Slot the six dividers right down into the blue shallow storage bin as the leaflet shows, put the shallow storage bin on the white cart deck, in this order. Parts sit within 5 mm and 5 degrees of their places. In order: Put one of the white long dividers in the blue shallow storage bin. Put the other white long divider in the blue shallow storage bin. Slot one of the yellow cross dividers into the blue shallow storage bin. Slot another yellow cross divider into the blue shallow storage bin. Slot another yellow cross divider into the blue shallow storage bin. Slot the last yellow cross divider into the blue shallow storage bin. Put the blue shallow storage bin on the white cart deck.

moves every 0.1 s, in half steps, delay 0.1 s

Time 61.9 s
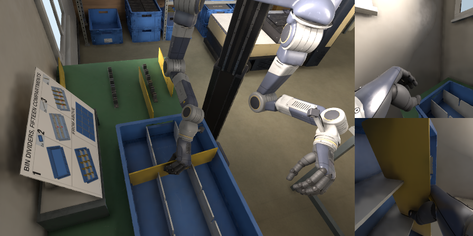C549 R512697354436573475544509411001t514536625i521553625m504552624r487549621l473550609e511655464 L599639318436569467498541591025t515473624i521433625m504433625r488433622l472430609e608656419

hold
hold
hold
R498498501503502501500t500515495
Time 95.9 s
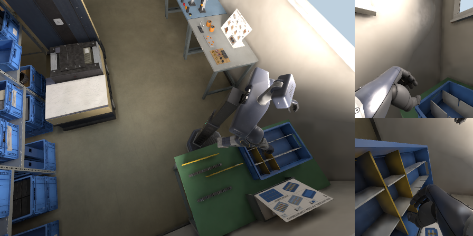C567 R728834312521582448585510551019t515530625i521564625m504564625r487564622l472566610e624811328 L792796402534570436409542498025t515473624i521433625m504433625r488433622l472430609e691813410

B499532469
B499539462
B499545456
B499551451
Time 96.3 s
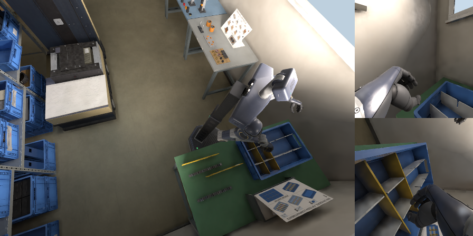C567 R728834318516582446590510542019t515530625i521564625m504564625r487564622l472566610e625811343 L801796400527569433409542507025t515473624i521433625m504433625r488433622l472430609e700813418

B499555447
B499558443
B500561440
B500563438
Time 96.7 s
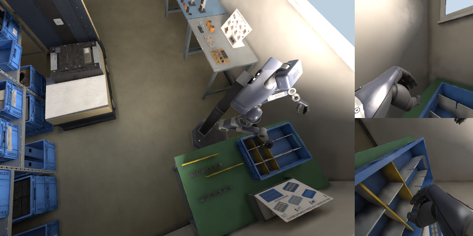C567 R729834327506582444596510526019t515530625i521564625m504564625r487564622l472566610e632811367 L815796396515569430412542522025t515473624i521433625m504433625r488433622l472430609e718813429

B500564437
B500564438
B500563439
B499561441
